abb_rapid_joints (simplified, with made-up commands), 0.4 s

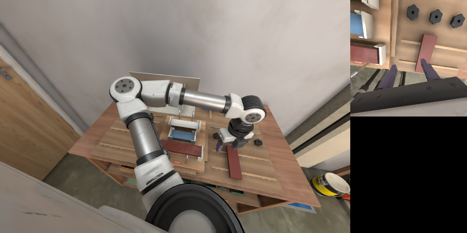R joints -52 105 81 135 73 86 67, 553 -102 134, -1 0 -100, 49 -87 -1, 63. Torso joints 618. Base. Camera 246 26 590, 66 22 -72, 32 -95 0
MoveAbsJ [-51.9,105.0,81.3,135.0,72.8,85.6,67.3], v10, fine, tool0;
g_MoveTo 62.6;
Set_torso [617.6];
Set_base [0.0,0.0,0.0];

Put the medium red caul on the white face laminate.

MoveAbsJ [-40.0,102.1,86.7,130.7,78.1,84.5,80.3], v200, fine, tool0;
